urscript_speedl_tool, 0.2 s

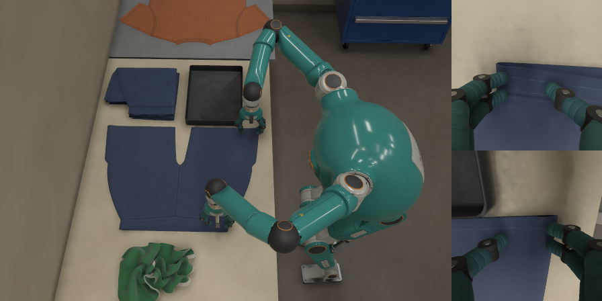R 100 1628 1269, 1 100 1, 100 -1 0, 45, tips 0 -32 146, 12 31 147, -12 31 147. L -29 1629 844, 1 100 0, -100 1 2, 44, tips 0 31 146, 12 -30 147, -12 -30 147. Base. Camera 1651, 0 81 58, 100 0 0

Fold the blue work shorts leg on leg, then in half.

speedl(in_tool([0.000, 0.000, 0.013, 0.00, 0.00, 0.00]), a=5) # right
rq_move(163) # right
set_thumb([0.000, 0.000, 0.000]) # right
set_index([0.000, 0.000, 0.000]) # right
set_middle([0.000, 0.000, 0.000]) # right
speedl(in_tool([0.000, -0.001, 0.012, 0.00, 0.00, 0.00]), a=5) # left
rq_move(164) # left
set_thumb([0.000, 0.000, 0.000]) # left
set_index([0.000, 0.000, 0.000]) # left
set_middle([0.000, 0.000, 0.000]) # left
set_base([0.000, 0.000, 0.00])
